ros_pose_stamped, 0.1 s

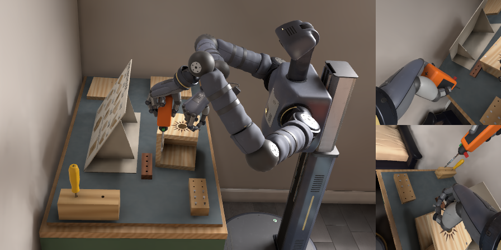R 428 182 212, 0 0 -100, 76 65 0, 0, tips 18 38 106, 21 52 107, 7 45 62, -10 43 56, -22 42 51. L 547 328 367, 3 4 -100, -92 39 -1, 33, tips 31 -21 124, 21 -72 126, 6 -66 124, -10 -43 56, -22 -42 51. Base. Camera 560 1480 1093, -7 -83 -55, -100 3 8
right_pose: {position: {x: 0.4283, y: 0.1819, z: 0.2124}, orientation: {x: -0.415, y: -0.910, z: 0.000, w: 0.002}}
right_gripper: {position: 0.0000}
right_thumb: {thumb_x: 0.0181, thumb_y: 0.0381, thumb_z: 0.1059}
right_index: {index_x: 0.0206, index_y: 0.0517, index_z: 0.1073}
right_middle: {middle_x: 0.0067, middle_y: 0.0448, middle_z: 0.0625}
right_ring: {ring_x: -0.0097, ring_y: 0.0426, ring_z: 0.0557}
right_little: {little_x: -0.0220, little_y: 0.0415, little_z: 0.0510}
left_pose: {position: {x: 0.5474, y: 0.3279, z: 0.3667}, orientation: {x: -0.552, y: 0.834, z: 0.007, w: 0.023}}
left_gripper: {position: 0.0330}
left_thumb: {thumb_x: 0.0306, thumb_y: -0.0212, thumb_z: 0.1239}
left_index: {index_x: 0.0214, index_y: -0.0724, index_z: 0.1258}
left_middle: {middle_x: 0.0056, middle_y: -0.0659, middle_z: 0.1238}
left_ring: {ring_x: -0.0099, ring_y: -0.0430, ring_z: 0.0557}
left_little: {little_x: -0.0219, little_y: -0.0421, little_z: 0.0507}
base: {forward: 0.0000, left: 0.0000, turn_left: 0.000}

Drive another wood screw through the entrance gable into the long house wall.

right_pose: {position: {x: 0.4272, y: 0.1818, z: 0.2128}, orientation: {x: -0.415, y: -0.910, z: 0.000, w: 0.002}}
right_thumb: {thumb_x: 0.0187, thumb_y: 0.0407, thumb_z: 0.1047}
right_index: {index_x: 0.0203, index_y: 0.0482, index_z: 0.1043}
right_middle: {middle_x: 0.0066, middle_y: 0.0443, middle_z: 0.0632}
right_ring: {ring_x: -0.0107, ring_y: 0.0425, ring_z: 0.0557}
right_little: {little_x: -0.0216, little_y: 0.0415, little_z: 0.0510}
left_pose: {position: {x: 0.5467, y: 0.3278, z: 0.3685}, orientation: {x: -0.552, y: 0.833, z: 0.007, w: 0.023}}
left_gripper: {position: 0.0175}
left_thumb: {thumb_x: 0.0254, thumb_y: -0.0542, thumb_z: 0.1136}
left_index: {index_x: 0.0209, index_y: -0.0542, index_z: 0.1215}
left_middle: {middle_x: 0.0052, middle_y: -0.0523, middle_z: 0.1175}
left_ring: {ring_x: -0.0100, ring_y: -0.0431, ring_z: 0.0556}
left_little: {little_x: -0.0212, little_y: -0.0413, little_z: 0.0513}
base: {forward: 0.0000, left: 0.0000, turn_left: -0.111}
